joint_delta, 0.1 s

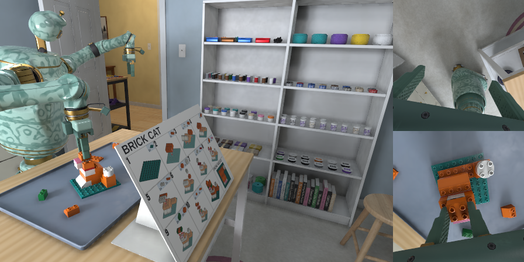R joints 112 101 -96 116 -128 114 -52, 360 -507 118, 3 0 -100, 49 -87 2, 31. L joints 139 61 -106 99 157 -130 98, 478 353 275, -1 0 -100, 23 -97 -1, 110. Torso joints 234. Base. Camera 568 -1284 462, 20 92 -34, 98 -20 2

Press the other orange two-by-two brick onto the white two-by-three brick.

R492499480496507470512490 L500495500497501500501500 T499 B500500500
